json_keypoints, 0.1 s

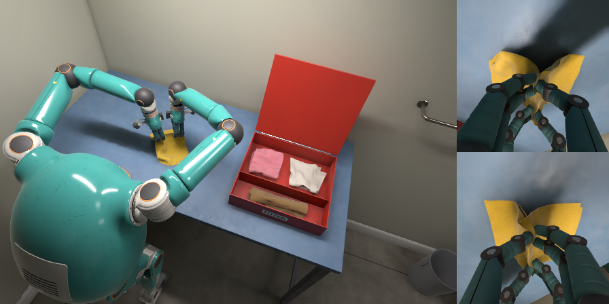R 485 -80 79, -10 6 -99, -71 -70 3, 0, tips 0 -8 145, 12 9 145, -12 6 147. L 431 -29 81, 5 -12 -99, 72 69 -4, 0, tips 0 12 145, 12 -2 145, -12 0 146. Base. Camera -245 -520 1053, 59 15 -79, 34 -94 7
{"right": {"points": [497.1, -87.2, 198.5, 492.3, -73.0, 79.0, 478.0, -87.0, 79.6], "thumb": [0.0, -8.3, 145.1], "index": [11.5, 9.3, 145.0], "middle": [-11.5, 6.0, 146.9]}, "left": {"points": [425.2, -14.5, 199.8, 438.5, -21.6, 80.4, 424.0, -35.4, 81.2], "thumb": [0.0, 11.7, 144.6], "index": [11.5, -2.2, 145.4], "middle": [-11.5, -0.4, 146.3]}, "base": [0.0, 0.0, 0.000]}

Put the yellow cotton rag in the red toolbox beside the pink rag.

{"right": {"points": [497.7, -86.6, 221.5, 492.3, -73.1, 102.0, 477.9, -87.0, 102.7], "thumb": [0.0, 5.9, 138.4], "index": [11.5, 2.5, 142.2], "middle": [-11.5, -6.5, 141.2]}, "left": {"points": [426.0, -13.8, 222.8, 439.1, -20.9, 103.3, 424.7, -34.7, 104.2], "thumb": [0.0, -1.7, 138.4], "index": [11.5, 6.2, 141.1], "middle": [-11.5, 10.8, 140.5]}, "base": [0.0, -0.1, 0.000]}
